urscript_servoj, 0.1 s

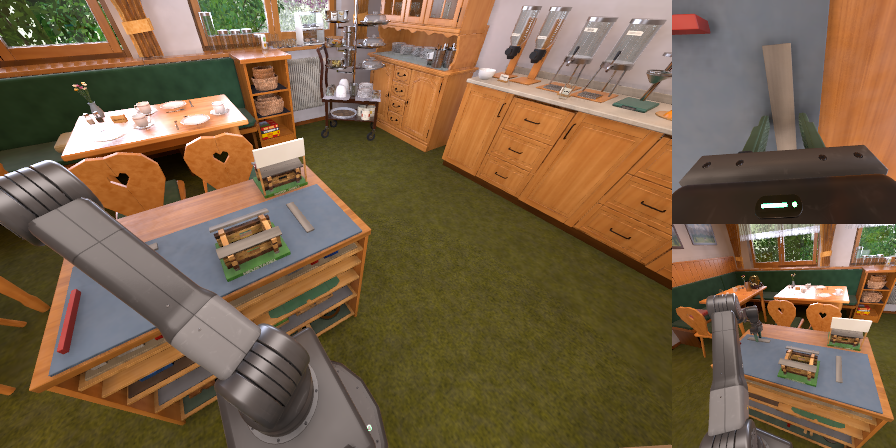R joints -31 63 46 0 71 -61, 682 295 788, -1 0 -100, 100 3 -1, 42. Torso joints 357. Base. Camera -98 -42 1402, 61 -38 -70, -53 -85 0
servoj([-0.5360, 1.0993, 0.8003, 0.0051, 1.2460, -1.0706])
rq_move(158)
set_torso([0.357])
set_base([0.000, 0.000, 0.0000])

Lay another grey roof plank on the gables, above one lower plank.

servoj([-0.5364, 1.1020, 0.8019, 0.0055, 1.2409, -1.0709])
set_base([0.000, 0.000, -0.0001])
